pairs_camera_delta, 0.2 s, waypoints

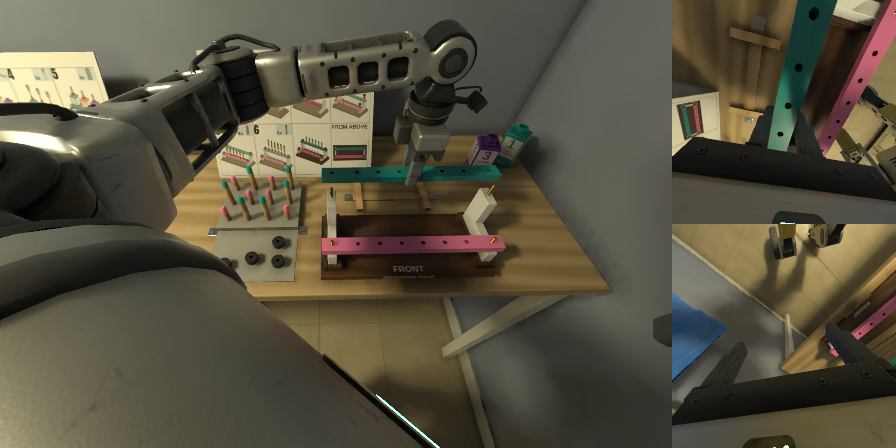R 303 107 168, 0 61 79, -80 -48 36, 110. L 146 -101 504, 0 60 80, 2 80 -60, 29. Base. Head 37 53. Camera 490, 0 -61 -79

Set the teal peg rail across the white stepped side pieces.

R: position x=+0 y=+0 z=+0 | L: position x=+1 y=+7 z=-36 rotation rx=-0.3 ry=+0.0 rz=+0.1 grip=-29 | base forward=+0 left=+0 turn_left=+0.0
